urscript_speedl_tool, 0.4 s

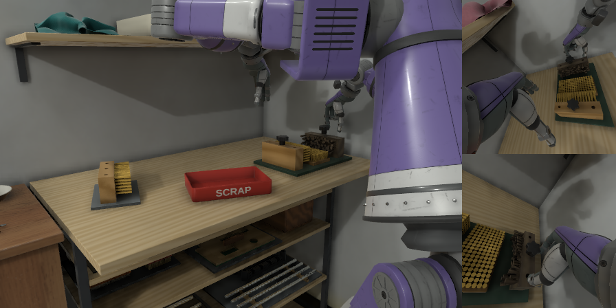R 367 241 1277, 0 100 0, -31 0 95, 35, tips 15 12 124, 14 81 126, 6 43 74, -10 40 66. L 97 127 1157, 0 100 0, -33 0 -94, 96, tips 15 12 123, 21 -106 124, 4 -106 125, -13 -107 122. Base. Camera 1158, 0 26 97, 100 1 0

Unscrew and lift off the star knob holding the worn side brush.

speedl(in_tool([0.036, 0.056, 0.001, 0.00, 0.00, 0.00]), a=5) # right
rq_move(162) # right
set_thumb([0.000, 0.000, 0.000]) # right
set_index([0.003, 0.001, 0.000]) # right
set_middle([0.000, 0.000, 0.000]) # right
set_ring([0.000, 0.000, 0.000]) # right
speedl(in_tool([0.000, 0.000, 0.000, 0.00, 0.00, 0.00]), a=5) # left
rq_move(0) # left
set_thumb([0.000, 0.000, 0.000]) # left
set_index([0.000, 0.000, 0.000]) # left
set_middle([0.000, 0.000, 0.000]) # left
set_ring([0.000, 0.000, 0.000]) # left
set_base([0.000, 0.000, -0.002])
